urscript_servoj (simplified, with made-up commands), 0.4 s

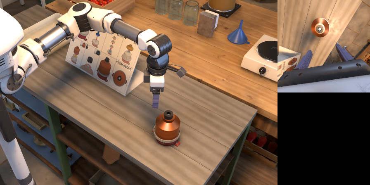R joints -2 100 84 99 79 95 135, 583 -377 245, 0 1 -100, -79 -61 -1, 80. Torso joints 687. Base. Camera -152 -868 1087, 58 45 -68, 62 -79 1
servoj([-0.0410, 1.7498, 1.4662, 1.7231, 1.3752, 1.6592, 2.3538])
rq_move(69)
set_torso([0.687])
set_base([0.000, 0.000, 0.0000])

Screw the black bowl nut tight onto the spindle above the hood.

halt
